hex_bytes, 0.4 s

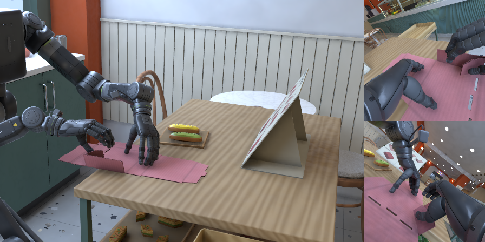R -227 524 1273, 64 76 -7, 76 -64 -8, 50, tips 16 14 125, 21 79 125, 4 79 125, -12 80 122, -28 82 110. L -131 565 1313, -25 94 -23, -53 6 84, 96, tips 15 13 123, 21 -104 125, 4 -106 125, -13 -108 121, -28 -104 102. Base. Camera 1443, 1 32 95, 100 -4 0

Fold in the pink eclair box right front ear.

85084E5DB8008008007BF8028057F380080080080080080080080080080080080080080180080080080013D80E7FC7F6800800800800800800800800800800800800800800800
